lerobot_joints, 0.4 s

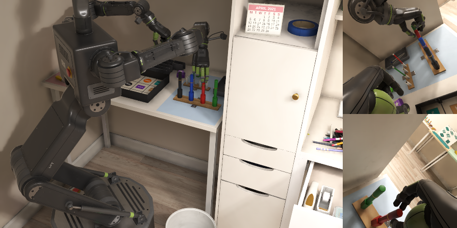R joints 96 -2 -111 48 -79 115 -12, 524 -82 140, 0 0 -100, -52 -86 0, 22, tips 15 28 124, 24 65 125, 7 66 125, -10 40 66, -21 39 59. L joints 84 62 -76 117 85 -62 11, 454 184 194, -1 -1 -100, -71 70 0, 8, tips 15 -30 124, 15 -63 125, 7 -43 74, -9 -40 66, -21 -39 59. Torso joints 351. Base. Camera -402 -1419 1006, 41 73 -55, 87 -49 0
{"right_j1.pos": 96.3, "right_j2.pos": -2.4, "right_j3.pos": -110.7, "right_j4.pos": 48.3, "right_j5.pos": -78.6, "right_j6.pos": 115.2, "right_j7.pos": -12.2, "right_grip.pos": 23, "right_thumb_x.pos": 14.7, "right_thumb_y.pos": 28.3, "right_thumb_z.pos": 124.0, "right_index_x.pos": 24.2, "right_index_y.pos": 65.4, "right_index_z.pos": 125.0, "right_middle_x.pos": 6.6, "right_middle_y.pos": 65.6, "right_middle_z.pos": 124.9, "right_ring_x.pos": -9.9, "right_ring_y.pos": 40.5, "right_ring_z.pos": 65.8, "right_little_x.pos": -21.3, "right_little_y.pos": 38.6, "right_little_z.pos": 59.2, "left_j1.pos": 83.9, "left_j2.pos": 62.5, "left_j3.pos": -76.4, "left_j4.pos": 117.0, "left_j5.pos": 85.1, "left_j6.pos": -61.9, "left_j7.pos": 10.8, "left_grip.pos": 8, "left_thumb_x.pos": 15.2, "left_thumb_y.pos": -30.5, "left_thumb_z.pos": 124.4, "left_index_x.pos": 15.4, "left_index_y.pos": -63.1, "left_index_z.pos": 125.4, "left_middle_x.pos": 6.7, "left_middle_y.pos": -43.0, "left_middle_z.pos": 73.6, "left_ring_x.pos": -9.5, "left_ring_y.pos": -39.7, "left_ring_z.pos": 65.6, "left_little_x.pos": -21.1, "left_little_y.pos": -38.8, "left_little_z.pos": 59.2, "t1.pos": 351.3, "forward.pos": 0.0, "left.pos": 0.0, "turn_left.pos": 0.0}

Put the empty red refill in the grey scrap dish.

{"right_j1.pos": 96.4, "right_j2.pos": -2.4, "right_j3.pos": -110.8, "right_j4.pos": 48.5, "right_j5.pos": -78.9, "right_j6.pos": 115.2, "right_j7.pos": -12.9, "right_grip.pos": 15, "right_thumb_x.pos": 14.8, "right_thumb_y.pos": 31.8, "right_thumb_z.pos": 124.0, "right_index_x.pos": 23.2, "right_index_y.pos": 61.4, "right_index_z.pos": 125.0, "right_middle_x.pos": 6.6, "right_middle_y.pos": 62.1, "right_middle_z.pos": 124.9, "right_ring_x.pos": -10.0, "right_ring_y.pos": 40.5, "right_ring_z.pos": 66.0, "right_little_x.pos": -20.5, "right_little_y.pos": 38.9, "right_little_z.pos": 58.7, "left_j1.pos": 83.9, "left_j2.pos": 62.5, "left_j3.pos": -76.4, "left_j4.pos": 117.0, "left_j5.pos": 85.1, "left_j6.pos": -61.9, "left_j7.pos": 10.8, "left_grip.pos": 8, "left_thumb_x.pos": 15.1, "left_thumb_y.pos": -30.3, "left_thumb_z.pos": 124.9, "left_index_x.pos": 15.3, "left_index_y.pos": -63.7, "left_index_z.pos": 125.4, "left_middle_x.pos": 6.6, "left_middle_y.pos": -43.1, "left_middle_z.pos": 73.8, "left_ring_x.pos": -9.5, "left_ring_y.pos": -39.8, "left_ring_z.pos": 65.7, "left_little_x.pos": -20.9, "left_little_y.pos": -38.7, "left_little_z.pos": 59.1, "t1.pos": 351.3, "forward.pos": 0.1, "left.pos": 0.1, "turn_left.pos": 0.0}
